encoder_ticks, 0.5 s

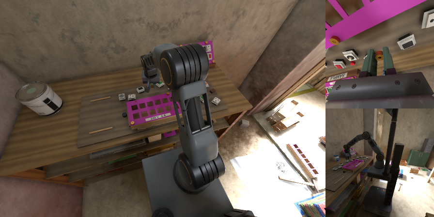R joints -6 31 95 -4 46 -157, 569 41 119, 14 -3 -99, 26 97 1, 17. Torso joints 510. Base. Camera 9 145 677, 55 -17 -82, -30 -96 0
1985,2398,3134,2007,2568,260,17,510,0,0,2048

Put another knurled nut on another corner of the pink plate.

1835,2364,3210,2019,2526,202,0,510,0,0,2048
